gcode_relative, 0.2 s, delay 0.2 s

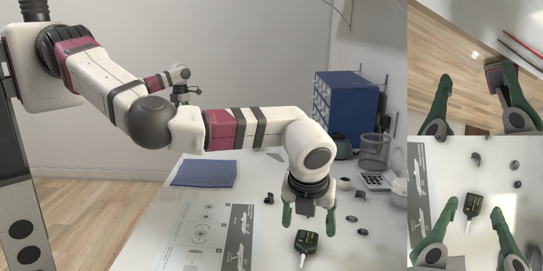R 377 -596 61, 32 19 -93, 52 -86 0, 68. L 562 212 63, 0 0 -100, 0 -100 0, 100. Camera -72 -923 443, 51 79 -33, 83 -56 -6

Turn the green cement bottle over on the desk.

T1 G91 G1 X0.5 Y1.1 Z-14.9
T2 G91 G1 X0.0 Y0.1 Z0.0
